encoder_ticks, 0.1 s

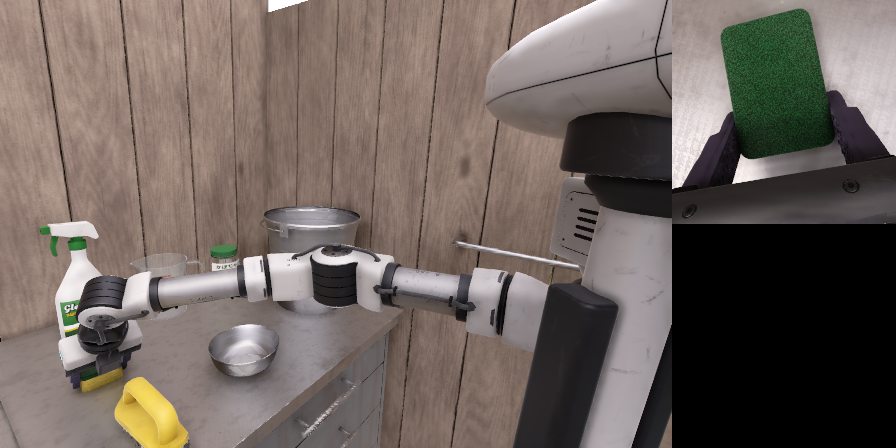R joints -47 88 -96 50 -117 68 65, 540 726 19, 42 35 -84, 64 -76 0, 64. Torso joints 687. Camera -62 370 453, 96 -14 -23, -13 -99 4
1509,3050,957,2618,712,2822,2782,64,687

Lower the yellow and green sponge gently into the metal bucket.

1509,3050,957,2618,712,2822,2782,48,687
